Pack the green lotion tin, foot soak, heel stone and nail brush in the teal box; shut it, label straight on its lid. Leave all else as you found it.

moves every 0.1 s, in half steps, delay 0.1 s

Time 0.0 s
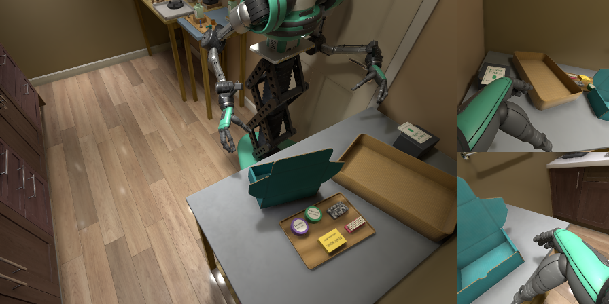C550 R513674417561567459439507421096t515488623i521606624m504606625r487607622l472604602e483633540 L654663474439560448437502577096t515512623i521394624m504394625r487393622l472396602e621659584

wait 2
Ri501500500r500489501l500498501
Ri502500500m501500500r500458494l502476507
Rm502500500r502437467l506446496
Rm502500500r503451448l507440468
Ri501500500l505464455
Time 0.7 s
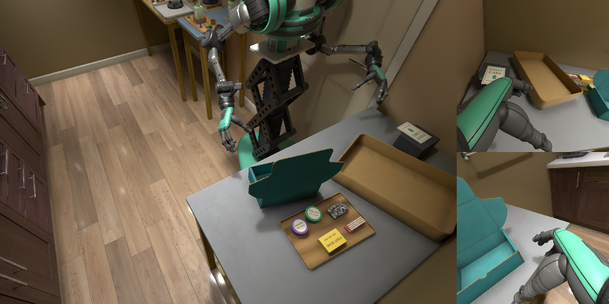C550 R513674417561567459439507421096t515488623i523605624m505606625r489548601l476560605e483633540 L654663474439560448437502577096t515512623i521394624m504394625r487393622l472396602e621659584

Rl501490466
Rl500501485
Ri500498501r500501495l500501494
R506500499500498504500t500506501i500491501m500494500
R515502495498494508500t500511501i500486501m500488500
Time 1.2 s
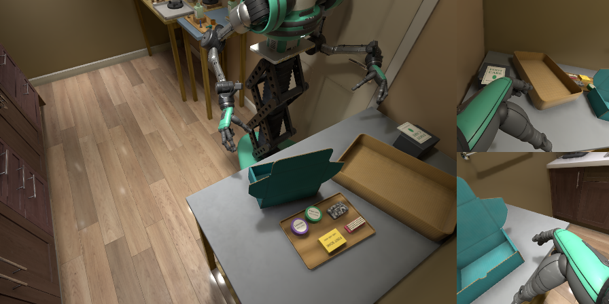C550 R513674417561568459439507421096t515488623i524604625m506606625r490540568l479539560e483633540 L654663474439560448437502577096t515512623i521394624m504394625r487393622l472396602e621659584

R527504491498488515500t500512501i500488500m500488500
R540508485495482523500t500512500i500490500m500488500
R551508482494478529500t500512500i500489500m500488500
R559510480493478531500t500513500i500489500m500488500
R562510479493478531500t500512500i500489500m500488500
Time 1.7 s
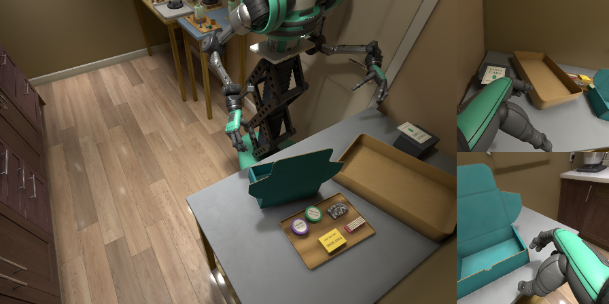C550 R522676414554576464451494413062t515508624i524583626m506586625r490540566l479539560e483636536 L654663474439560448437502577096t515512623i521394624m504394625r487393622l472396602e621659584

R565510479493476531500t500511500i500488500m500488500
R565510479495476532500t500510500i500494500m500488500
R565510479495476532500t500509500i500494500m500495500
R562510479495476532500t500503500m500496500
R558510482495476532500t500503500
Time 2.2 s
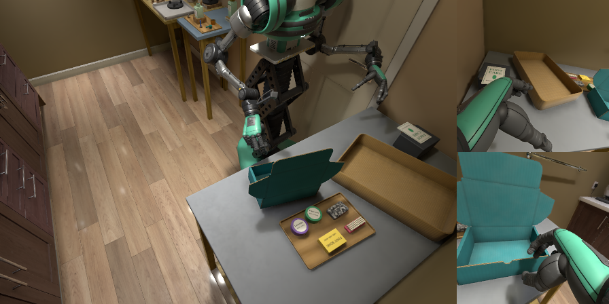C550 R537680409538587469474478406032t515524624i524570626m506570625r490540566l479539560e486642525 L654663474439560448437502577096t515512623i521394624m504394625r487393622l472396602e621659584

R554508484495476532500t501507498i500495498m500494498r500500499l500500499e499506445
R549508485495476532500t500502500i500499500m500499500r499500500l501500500e497502444
R546508486495476532500i500501500r499500500e497500444
R543508487495476532500r500500501l500500501e499498448
R540510489497478531500e501496449
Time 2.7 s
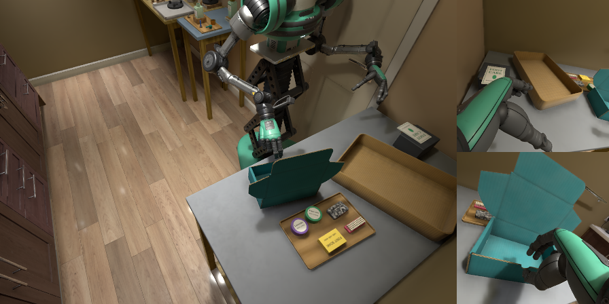C550 R550682405519594470501469405026t515526624i524567625m506567625r490540566l479539559e486644511 L654663474439560448437502577096t515512623i521394624m504394625r487393622l472396602e621660584

R537512490496478530500e503496450
R531516491496480526500r500500499
R522522495497484520500
R511518497499490513500
hold
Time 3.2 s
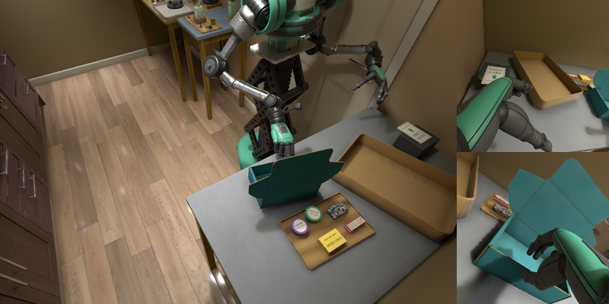C550 R557686403502595469524469408027t515526624i524568625m506568625r490540566l478539560e487643500 L654663474439560448437502577096t515512623i521394624m504394625r487393622l472396602e621660584

hold
R500498500
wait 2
R500502500t500501500m500499500
R502518501t500505500i500496500m500495500
R503534502t500505500
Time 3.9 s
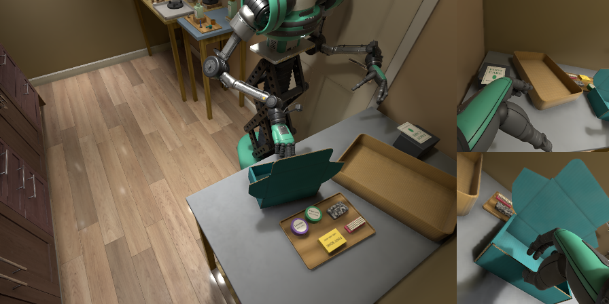C550 R557687403501595469525469408026t515527624i524568625m506567625r490540566l478539560e487643499 L654663474439560448437502577096t515512623i521394624m504394625r487393622l472396602e621660584

R503544499t500505500i500495500m500495500
R501540498t500504500i500495500m500495500
R500526500t500504500i500495500m500495500
Rt500499500i500495500m500495500
Rt500499500i500495500m500495500
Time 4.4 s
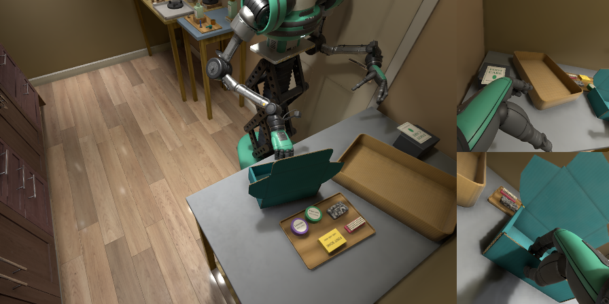C550 R558696403501595469525469408011t515533625i524560625m506558626r490540566l478539560e490646501 L654663474439560448437502577096t515512623i521394624m504394625r487393622l472396602e621660584

Ri500495500m500495500
R500500500i500495500m500494500
R498500499i500495500
R486500492t500508498i499497499m500497498l500500499
R470500484t500504500i500498500m500499500
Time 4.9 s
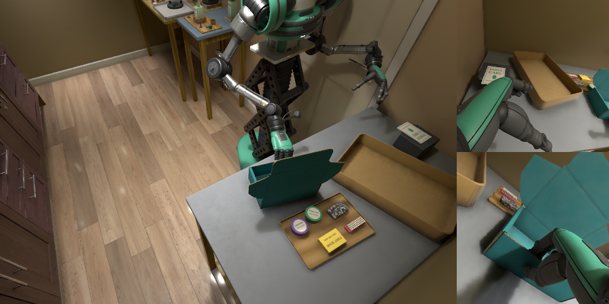C550 R557696403501595469525469408004t515532625i524552626m506551626r490540566l478539560e490646501 L654663474439560448437502577096t515512623i521394624m504394625r487393622l472396602e621660584

R450498474t500503499i500499499m500499499
R438498467t501510497i499494498m499493497r500501498l501501499
R427498462t502520492i497490495m499488493r500500497l501501497e462464481
R424498460t503524490i497489495m499486492r500500497e461460479
R422498459i498491496r500500497l501500498e464458478
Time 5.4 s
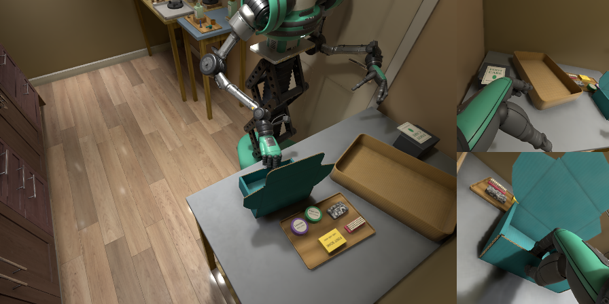C550 R543696396501595469525469408000t515536624i523548624m507550625r490540563l479540557e484641499 L654663474439560448437502577096t515512623i521394624m504394625r487393622l472396602e621660584

R425498458r500500497l500500498e469460478
R425498461i497490496r500500497l500500498
R431498463498500499500r500500497l500500498
R443498470r500501497l500501498
R460498478
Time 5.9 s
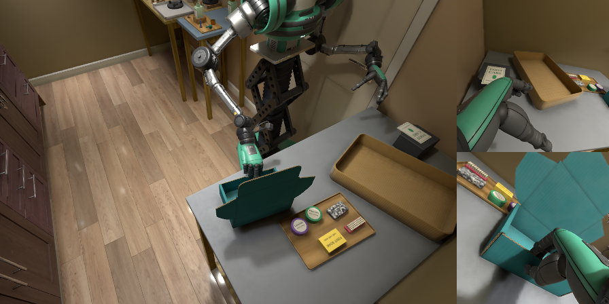C550 R525696386502595468525469408000t515536624i525548625m506550625r490540559l479540554e476631493 L654663474439560448437502577096t515512623i521394624m504394625r487393622l472396602e621660584

R477498488r500501498l500501498
hold
hold
Rr499501499l500501499
hold
hold
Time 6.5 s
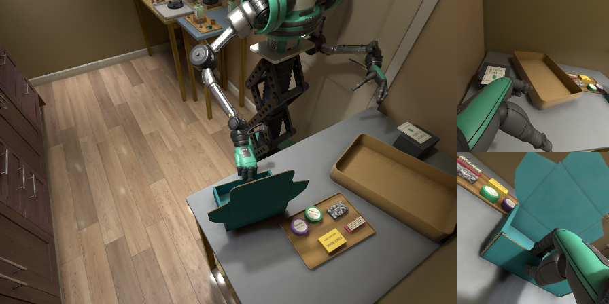C550 R520696383502595468525469408000t515536624i525548625m505550625r490542556l478542551e475628491 L654663474439560448437502577096t515512623i521394624m504394625r487393622l472396602e621659584

Rt502517494i496492497m500490495r500501500
R500496500t501506498i499497499m500497498
R500494500t500499500i501500500m499500500r500499500
R500490500t500499500i501501500m499501500r500499500
R501482503t500499500i500502500m500502500
R501466503t500499499i500503499m500503499
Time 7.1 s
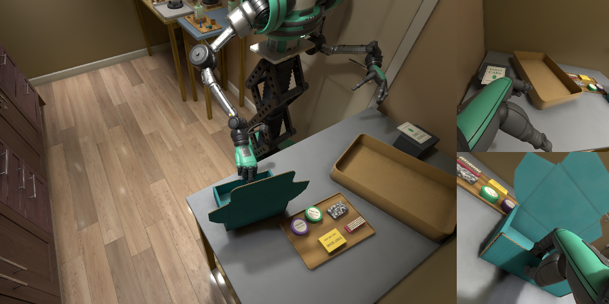C550 R520695383502595468525469408002t515534624i525550625m506551626r490541556l478542551e475627491 L654663474439560448437502577096t515512623i521394624m504394625r487393622l472396602e621659584

R500448507t500495499i501508499m499507499r500500502l500499501
R499436516t500490500i500515500m499515500r500499504l501498503
R497436536t500491501i500514501m500513500l501498506
R496442552t500496501i499509501r500499506l500499504
R496454552t500500501i499504500l500500502e477472542
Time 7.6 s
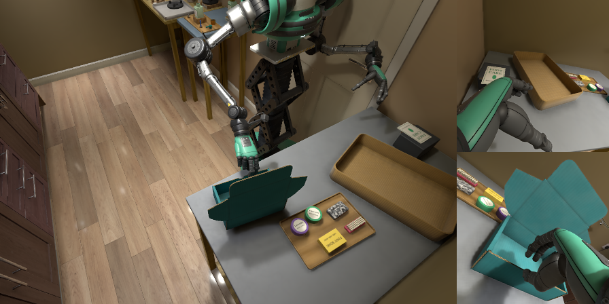C550 R520682387502595468525469408025t515525624i525564625m505565625r490540560l478540554e470621494 L654663474439560448437502577096t515512623i521394624m504394625r487393622l472396602e621659584

R498468538r500500504l500500502e483478532
R499484521i499501500r500500502e492488516
Rt500501500r500500502e499498506
Rl501500501
Rl501500501
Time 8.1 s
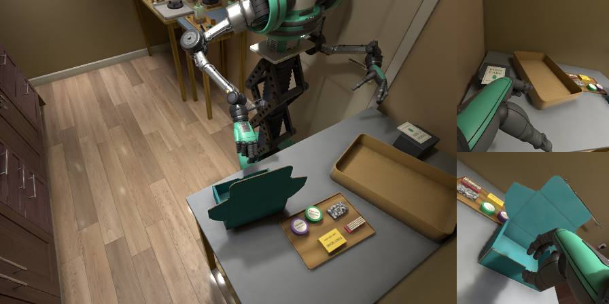C550 R519675395501595468525469408028t515525625i524568625m506568625r490540565l478540558e466617501 L654663474439560448437503577096t515512623i521394624m504394625r487393622l472396602e621659584

hold
Rl500499501 B500499498
B501494494
B503487487
B504479479
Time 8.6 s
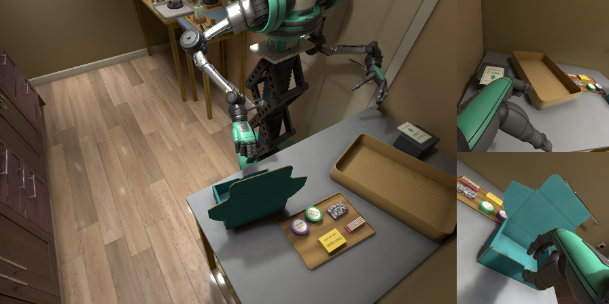C550 R517675395501595468524469408028t515526625i524568625m506568625r490540566l478539559e465617501 L653663473439560449437502578096t515512623i521394624m504394625r487393622l472396602e621659584

B505472472
B506466465
B507460459
B507455453
B507449449
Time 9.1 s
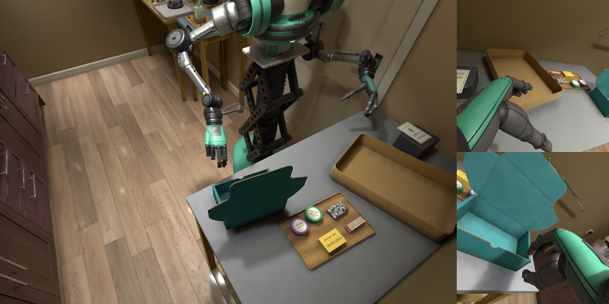C550 R488675391497595468513469406028t515526625i524568625m506568625r490540566l478539559e451617502 L632663453433560456447502585096t515512623i521394624m504394625r487393622l472396602e614659568

B508445444
B509441440
B509439437
B509436435
B509435434
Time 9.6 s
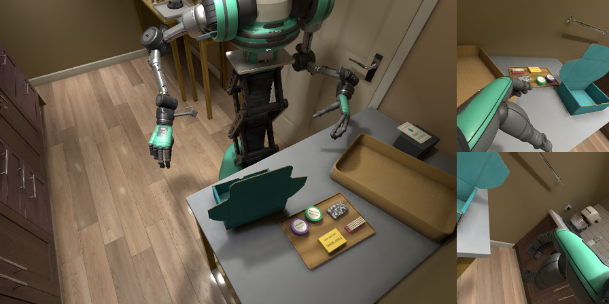C550 R436676392491595469494469405028t515526625i524568625m506568625r490540566l478539559e424617509 L590663423426560471465502594096t515512623i521394624m504394625r487393622l472396602e597659541

B509435434
B509436434
B509437435
B509439437
B509442441
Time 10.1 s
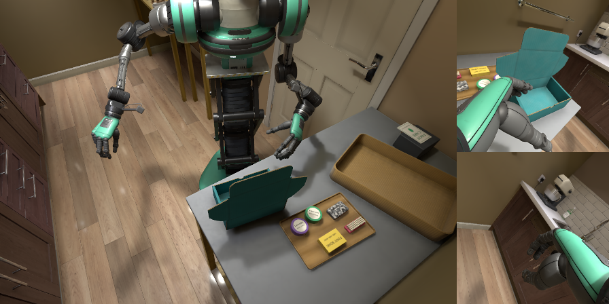C550 R380676406484595472472469409028t515526625i524568625m506568625r490540566l478539559e394617523 L536663402421560489488502599096t515512623i521394624m504394625r487393622l472396602e570659515

B508446445
B508450449
B507456454
B507461460
B505468467
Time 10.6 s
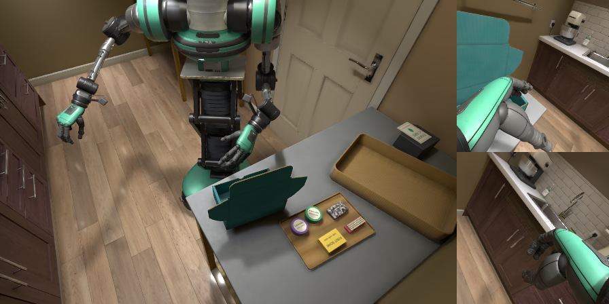C550 R338676426480595475456469416028t515526625i524568625m506568625r490540566l478539559e373617539 L491663394420561503506502600096t515512623i521394624m504394625r487393622l472396602e544659498

B505474474
B503481481
B502488488
hold
hold
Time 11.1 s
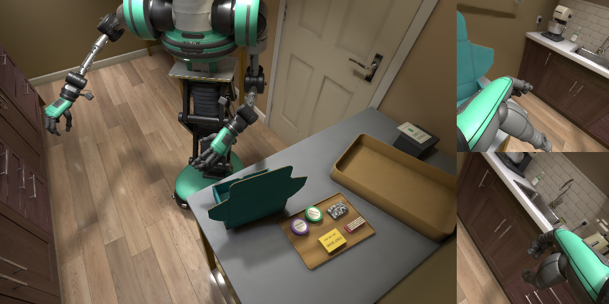C550 R323676437478595477450469419028t515526625i524568625m506568625r490540566l478539559e364617548 L473663393421561509513502599096t515512623i521394624m504394625r487393622l472396602e531659492

hold
hold
hold
hold
hold
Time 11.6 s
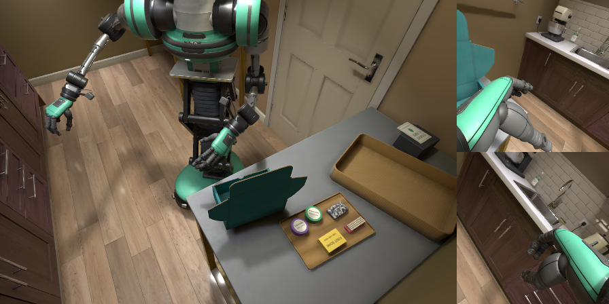C550 R323675437478595477450469419028t515526625i524568625m506568625r490540566l478539559e364617548 L474663393421560509513502599096t515512623i521394624m504394625r487393622l472396602e531659492

hold
hold
hold
Lr500503501
Li501500500m501500500r500525500l501510505
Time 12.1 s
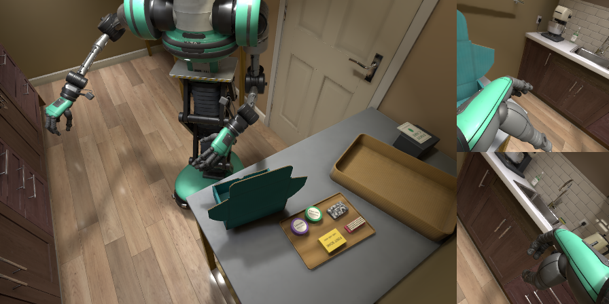C550 R323675437478595477450469419028t515526625i524568625m506568625r490540566l478539559e364617548 L474663393421560509513502599096t515512623i521394624m504394625r487393622l472396602e531659492

Li502500500m502500500r501555484l504540505
Li502500500r502557458l507562483
Lr502535448l506550456
Lr501511468l503522457
Lr501502489l500501476
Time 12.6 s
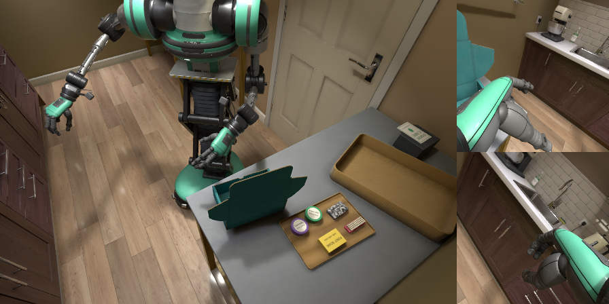C550 R323675437478595477450469419028t515526625i524568625m506568625r490540566l478539559e364617548 L473663393421560509513502599096t515512623i523395624m506394625r489460575l479463575e531659492

Lr501500498l500499494
L504498498t500497501i500506501m500503500r500500495l500499497
L520494491499500497500t500491501i500508501m500509500e529498487
L542486481499498494500t500488501i500507500m500512500e561494474
L567472471499498490500t500494500i501505500m500505500e575488462
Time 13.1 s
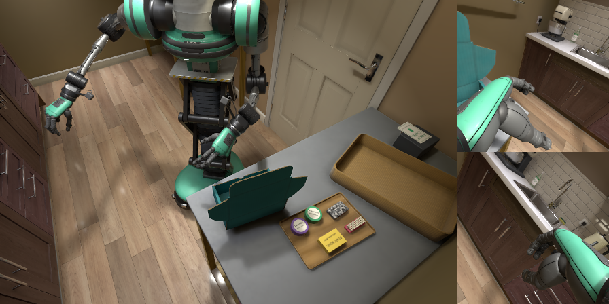C550 R323675437478595477450469419028t515526625i524568625m506568625r490540566l478539559e364617548 L476662392421561509513503599090t515506624i523402625m506400625r490460566l478461560e533659491

L585460465499500490500t500496500i501505500m500505500e566486454
L591446462497502489500t500495501i500504501l500500499
L591440462497502489500t500484501i499508501m500508500r500499498l501500497
L589434463498500487500t499500500i499500500m500501500r500499500l501500500
L590432464498500487500t500504499i500498499r500500501l500500501
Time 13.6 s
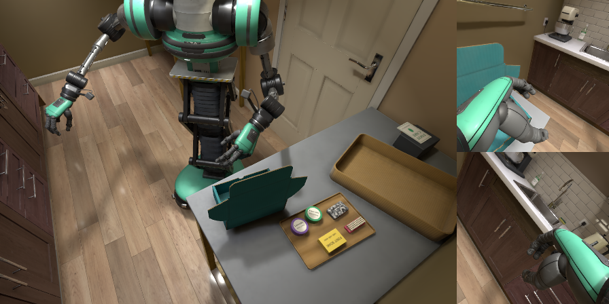C550 R323675437478595477450469419028t515526625i524568625m506568625r490540566l478539559e364617548 L497651384428569508513503599066t515492625i523411626m506410625r490460565l479461558e549656480

L592432465499498486500
L594434466499498486500
L594440466501496484500t500501500
L595444467499496483500
L598450466498494480500
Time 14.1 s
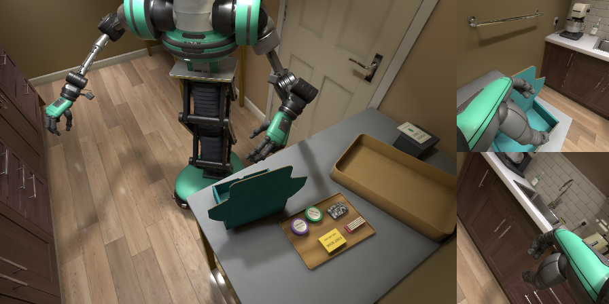C550 R323675437478595477450469419028t515526625i524568625m506568625r490540566l478539559e364617548 L521636375437577506512501599076t515499624i523407625m506408625r490460566l478461560e562647467

L600456463499494478500
L602468460501492479500
L603482458501492479500
L601506454500492481500
L596528451499494483500
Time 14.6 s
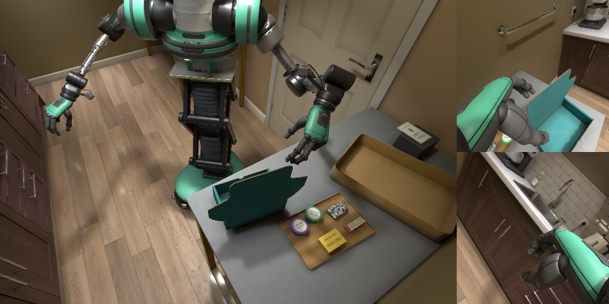C550 R323675437478595477450469419028t515526625i524568625m506568625r490540566l478539559e364617548 L547628365451587503506499600076t515499624i523407625m506408625r490460566l478461560e572635458

L587548450498494485500
L583560450499494486500
L580560450498494487500
L576550453498496487500
L565530463498498487500
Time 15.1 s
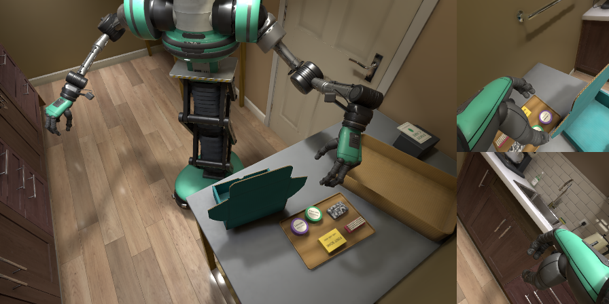C550 R323675437478595477450469419028t515526625i524568625m506568625r490540566l478539559e364617548 L569640353461592501502499600076t515499624i523407625m506408625r490460566l478461560e576628453

L549512474499498490500
L524502487499498494500
L508500495
hold
hold
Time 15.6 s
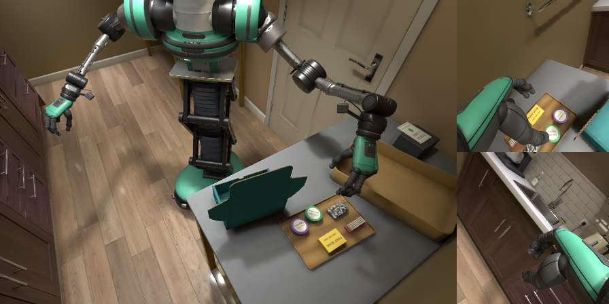C550 R323675437478595477450469419028t515526625i524568625m506568625r490540566l478539559e364617548 L578643348466594501501500600076t515499624i523407625m506408625r490460566l478461560e576624449

hold
R500502500 L498504499
R500512500e512528500 L498512499e496516500
R499524502e518550502 L500524500e497528498
R499538502e521566501 L500538500e498544499
